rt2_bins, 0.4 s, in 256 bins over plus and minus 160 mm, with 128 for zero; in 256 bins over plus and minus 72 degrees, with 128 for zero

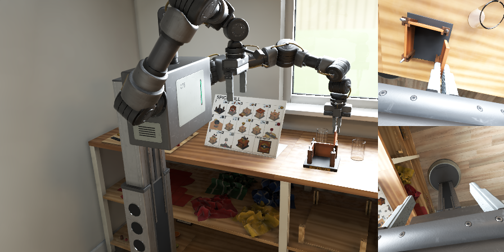R 317 -18 468, 0 0 -100, 0 -100 0, 110. L 591 514 181, 0 0 -100, 100 0 0, 5. Base. Camera 725 -1100 755, -46 83 -33, 88 47 -6

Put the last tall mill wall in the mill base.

0 128 128 128 128 128 128 0 126 136 120 128 128 128 255 128 128 128
